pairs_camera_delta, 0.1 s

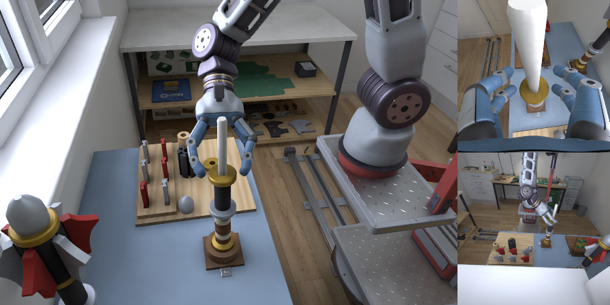R -12 29 615, 6 97 -22, -100 4 -5, 64, tips 18 -40 147, 18 40 147, -18 40 146, -18 -40 146. Base. Camera 686, 1 -78 -63

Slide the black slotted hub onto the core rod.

position x=-1 y=-19 z=+5 grip=+6 thumb thumb_x=+0 thumb_y=-3 thumb_z=+0 index index_x=+0 index_y=+3 index_z=+0 middle middle_x=+0 middle_y=+3 middle_z=+0 ring ring_x=+0 ring_y=-3 ring_z=+0 | base forward=+0 left=+0 turn_left=+0.0
